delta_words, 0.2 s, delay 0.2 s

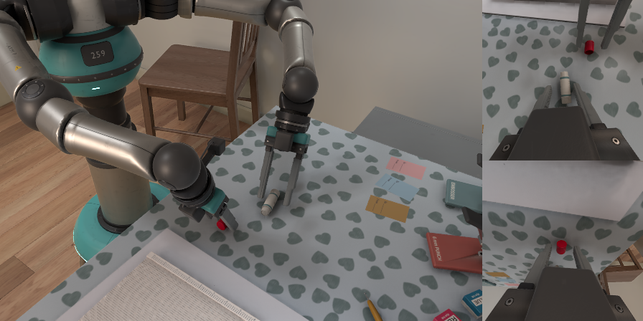R -37 606 563, 25 89 37, -83 -1 56, 44. L 69 606 627, -21 85 -49, -92 0 39, 44. Camera 630, 0 63 77, 100 0 0

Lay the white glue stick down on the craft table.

R left 8 up 64 near 13 tipaway 0 L right 7 up 63 away 16 tipaway 0
